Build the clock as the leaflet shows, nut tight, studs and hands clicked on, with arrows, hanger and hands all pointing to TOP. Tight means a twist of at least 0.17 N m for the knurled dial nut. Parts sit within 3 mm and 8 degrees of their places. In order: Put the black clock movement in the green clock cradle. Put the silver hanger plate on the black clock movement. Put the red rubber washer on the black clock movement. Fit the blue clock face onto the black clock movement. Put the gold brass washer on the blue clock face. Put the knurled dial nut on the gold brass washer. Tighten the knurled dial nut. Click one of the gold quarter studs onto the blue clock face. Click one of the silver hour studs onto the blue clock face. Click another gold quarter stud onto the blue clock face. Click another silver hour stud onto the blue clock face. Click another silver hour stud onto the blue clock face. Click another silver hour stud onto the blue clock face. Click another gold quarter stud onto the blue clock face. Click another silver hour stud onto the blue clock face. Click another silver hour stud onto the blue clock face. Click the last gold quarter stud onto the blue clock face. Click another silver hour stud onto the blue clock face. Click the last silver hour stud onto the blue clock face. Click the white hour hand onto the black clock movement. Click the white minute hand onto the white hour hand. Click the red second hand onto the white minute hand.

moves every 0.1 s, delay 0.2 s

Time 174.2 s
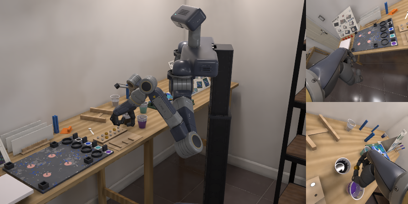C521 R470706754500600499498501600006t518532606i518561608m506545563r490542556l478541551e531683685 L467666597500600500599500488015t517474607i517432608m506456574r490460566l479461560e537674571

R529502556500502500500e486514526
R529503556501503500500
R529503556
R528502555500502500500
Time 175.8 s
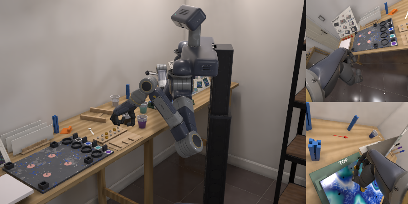C521 R515715841501600499509501600006t518532606i518561608m506545563r490542556l478541551e516697746 L467666597500600500599500488015t517474607i517432608m506456574r490460566l479461560e537674571

R499507499
hold
hold
hold
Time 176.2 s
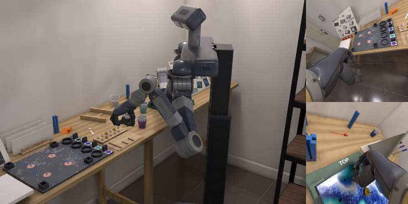C521 R515720843500600500510500599006t518532606i518561608m506545563r490542556l478541551e519699745 L467666597500600500599500488015t517474607i517432608m506456574r490460566l479461560e537674571

hold
R500500500
hold
hold
hold
Rt499504498i502492496r499501500
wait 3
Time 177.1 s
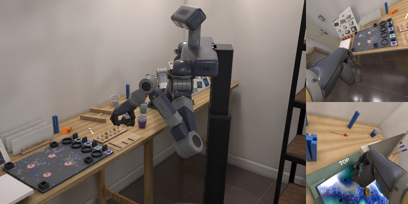C521 R515720843500600500510500599006t518532606i518560608m506545563r490542556l478541551e519699745 L467666597500600500599500488015t517474607i517432608m506456574r490460566l479461560e537674571

R501504500
R501507500
R501506500
R501504501500500501500
